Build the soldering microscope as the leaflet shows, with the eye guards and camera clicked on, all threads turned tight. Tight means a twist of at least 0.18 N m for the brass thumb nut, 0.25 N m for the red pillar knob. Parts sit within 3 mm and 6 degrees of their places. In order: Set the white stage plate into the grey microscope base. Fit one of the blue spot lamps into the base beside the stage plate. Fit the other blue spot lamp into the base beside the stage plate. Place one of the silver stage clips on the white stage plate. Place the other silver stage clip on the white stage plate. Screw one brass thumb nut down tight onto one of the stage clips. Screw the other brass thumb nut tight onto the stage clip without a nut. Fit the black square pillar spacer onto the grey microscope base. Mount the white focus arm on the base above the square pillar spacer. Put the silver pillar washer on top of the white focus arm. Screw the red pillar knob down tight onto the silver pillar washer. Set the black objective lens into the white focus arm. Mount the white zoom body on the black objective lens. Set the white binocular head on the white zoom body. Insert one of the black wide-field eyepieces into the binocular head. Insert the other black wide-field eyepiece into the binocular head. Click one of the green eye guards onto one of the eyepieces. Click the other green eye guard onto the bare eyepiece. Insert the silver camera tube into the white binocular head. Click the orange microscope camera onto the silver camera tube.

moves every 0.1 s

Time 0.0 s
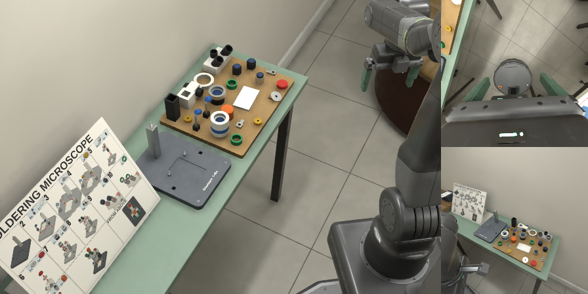C550 R607742502500600500599500513110e602637423

hold
B504500500
B515499500
R500500501 B530497500
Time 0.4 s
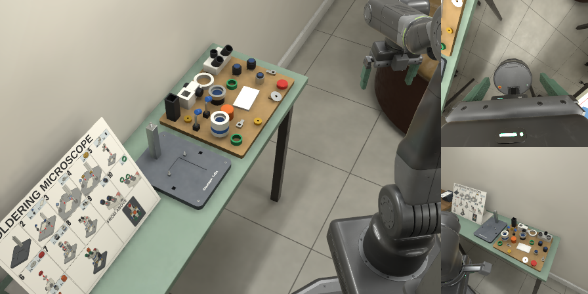C550 R607742504500600500599500513110e602637425

B544495500
B553495501
B556495501
B556495500
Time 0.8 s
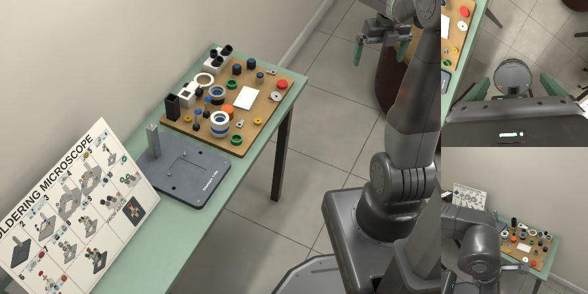C550 R606742530500600500599500513110e601637447

B551495500
B543496500
B531497500
B517498500
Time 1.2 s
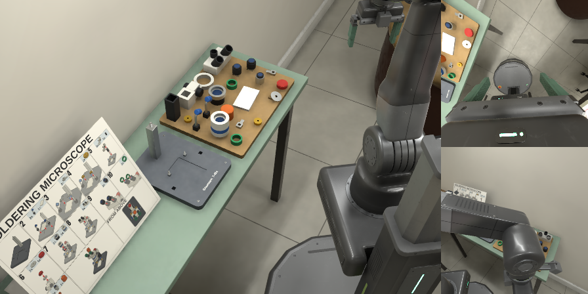C550 R606743548500600499599500513110e601637467

hold
hold
hold
hold
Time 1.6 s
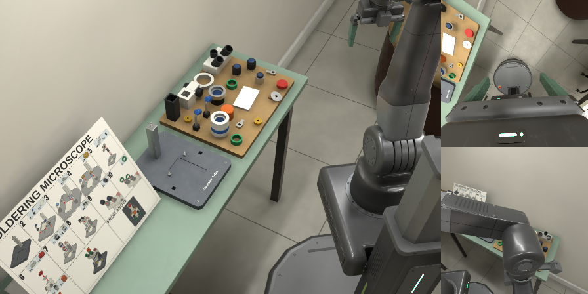C550 R606742547500600500599500513110e601637468

hold
hold
hold
R494503500500501500460
R486507501500503500500
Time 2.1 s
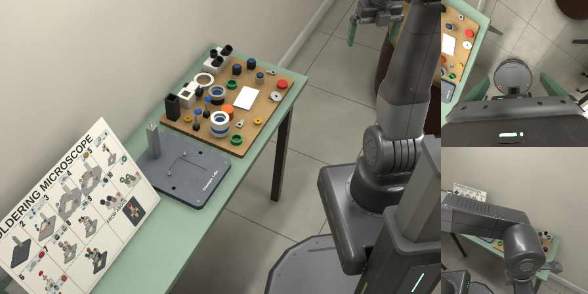C550 R605743547500600500599500512110e600637468

R474513503500505500500
R463518505500506500500
R456522506500507500500
R453524505500509501500
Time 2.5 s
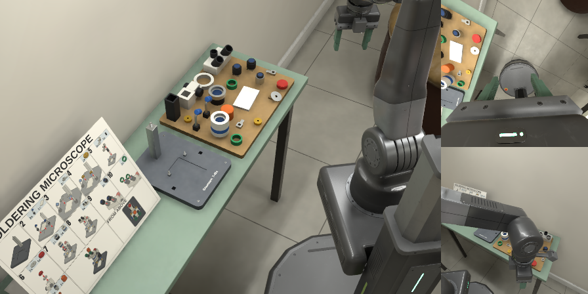C550 R592749549500600499600500505070e596638475

R452525505500509501500
R452524506501509500500
R452524506501509500500
R452524506500509501500
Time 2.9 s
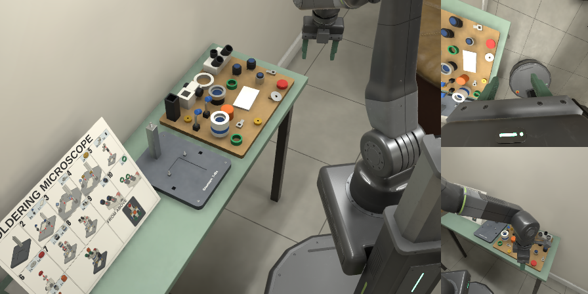C550 R569761552501600500599499489070e586642485

R452524506500509501500
R452525506500508501500
R452525506501508501500
R453524506501509501500
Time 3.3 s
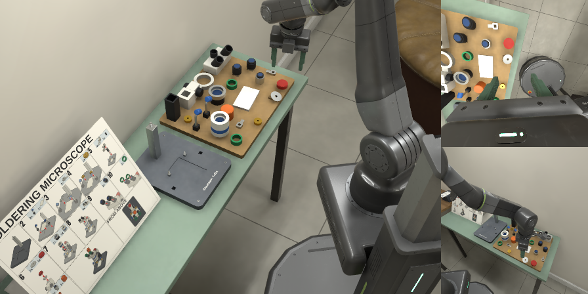C550 R547773555501600500597499477070e572649494

R453524506500509501500
R455527506500508501500
R460534505500507501500
R467539504500506501500
